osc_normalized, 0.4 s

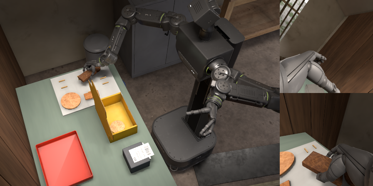R 607 -357 84, 51 19 -84, 38 -92 2, 32, tips 13 8 105, 13 67 105, 6 38 53, -8 34 48, -18 35 43. L 426 426 550, 99 -5 -11, -6 -100 -5, 81, tips 13 10 103, 18 -89 104, 3 -90 105, -11 -90 102, -24 -88 86. Base. Camera 901 820 1547, -29 -50 -82, -89 46 3

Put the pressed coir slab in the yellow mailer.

[-0.179, 0.420, 0.125, 0.081, -0.043, 0.423, 0.57, 0.000, 0.000, 0.000, 0.000, 0.000, 0.000, 0.000, 0.000, 0.000, 0.000, 0.000, 0.000, 0.000, 0.000, 0.000, 0.000, 0.000, 0.000, 0.000, 0.000, 0.000, -1.00, 0.000, 0.000, 0.000, 0.000, 0.000, 0.000, 0.000, 0.000, 0.000, 0.000, 0.000, 0.000, 0.000, 0.000, 0.000, 0.000, 0.000, 0.000]
